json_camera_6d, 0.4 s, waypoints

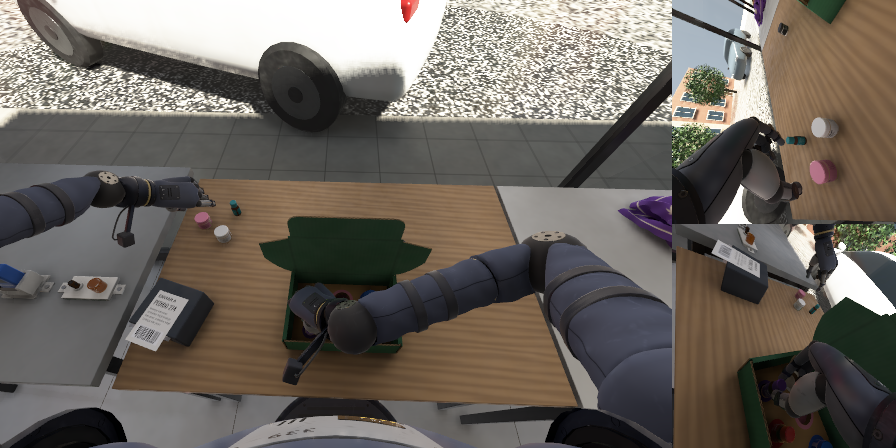R -58 209 617, 0 58 81, -68 -59 43, 7, tips 15 31 124, 16 59 126, 7 45 63, -10 42 56, -22 41 51. L -368 -47 768, -9 11 99, -98 15 -10, 41, tips 14 -8 125, 15 -85 125, 6 -43 74, -10 -40 66, -22 -39 59. Base. Head 0 54. Camera 705, 0 -58 -81
{"right": {"position": [-0.058, 0.209, 0.617], "rotation": [-0.729, 0.556, -0.400, -0.684, -0.592, 0.426], "gripper": 0.007, "thumb": [0.015, 0.031, 0.124], "index": [0.016, 0.059, 0.126], "middle": [0.007, 0.045, 0.063], "ring": [-0.010, 0.042, 0.056], "little": [-0.022, 0.041, 0.051]}, "left": {"position": [-0.368, -0.047, 0.768], "rotation": [0.157, 0.983, -0.095, -0.984, 0.148, -0.102], "gripper": 0.041, "thumb": [0.014, -0.008, 0.125], "index": [0.015, -0.085, 0.125], "middle": [0.006, -0.043, 0.074], "ring": [-0.010, -0.040, 0.066], "little": [-0.022, -0.039, 0.059]}, "base": [0.000, 0.000, 0.000], "head": [0.001, 0.950]}

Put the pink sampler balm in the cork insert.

{"right": {"position": [-0.058, 0.209, 0.617], "rotation": [-0.729, 0.555, -0.400, -0.684, -0.592, 0.426], "gripper": 0.000, "thumb": [0.016, 0.044, 0.120], "index": [0.018, 0.046, 0.121], "middle": [0.007, 0.045, 0.063], "ring": [-0.010, 0.042, 0.056], "little": [-0.021, 0.041, 0.051]}, "left": {"position": [-0.387, -0.039, 0.801], "rotation": [0.196, 0.977, -0.086, -0.974, 0.184, -0.132], "gripper": 0.041, "thumb": [0.014, -0.008, 0.125], "index": [0.015, -0.084, 0.125], "middle": [0.006, -0.043, 0.074], "ring": [-0.010, -0.040, 0.066], "little": [-0.021, -0.039, 0.059]}, "base": [0.000, 0.000, 0.000], "head": [0.000, 0.948]}
